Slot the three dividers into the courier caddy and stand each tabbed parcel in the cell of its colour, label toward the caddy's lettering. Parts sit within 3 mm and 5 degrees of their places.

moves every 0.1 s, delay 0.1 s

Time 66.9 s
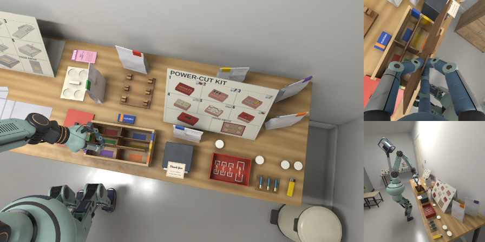C578 R424757283559581492484501401000t500492646i505504645m495504645e366631251

R500523500
R500517500
R500508500
R500502500
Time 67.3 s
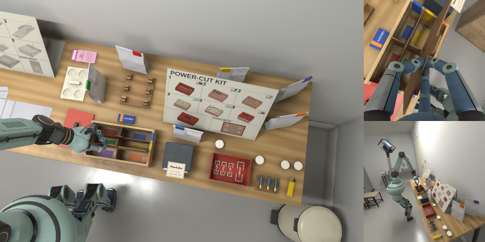C578 R425765284559581491484501401000t500492646i505504645m495504645e369635258

hold
hold
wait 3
R500501500
hold
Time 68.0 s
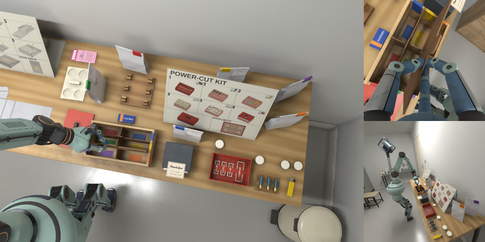C578 R425765284559581491484501401000t500492646i505504645m495504645e370636259

R500500501
R500500501
R500501499
R500501499
